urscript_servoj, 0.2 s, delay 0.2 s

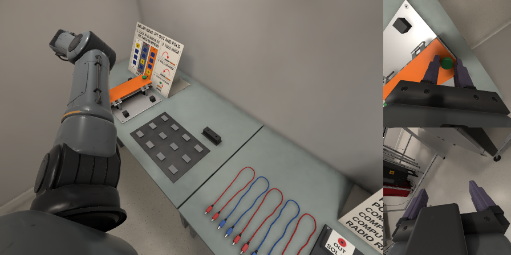R joints -55 56 -92 135 -72 -93 13, -416 -257 949, -78 -20 -59, 15 86 -49, 94. L joints -45 103 -104 49 72 26 -157, -36 854 876, 0 0 -100, -90 43 0, 33. Torso joints 335. Base. Head 72 52. Camera 184 72 1462, 20 59 -78, 95 -32 0
servoj([-0.9555, 0.9773, -1.6055, 2.3626, -1.2590, -1.6281, 0.2195]) # right
rq_move(0) # right
servoj([-0.7820, 1.7968, -1.8236, 0.8505, 1.2648, 0.4595, -2.7334]) # left
rq_move(164) # left
set_torso([0.335])
set_base([0.000, 0.000, 0.0000])
set_head([1.2479, 0.9018])

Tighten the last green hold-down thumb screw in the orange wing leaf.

servoj([-0.6048, 1.8270, -1.8731, 0.9073, 1.1579, 0.5574, -2.1107]) # left
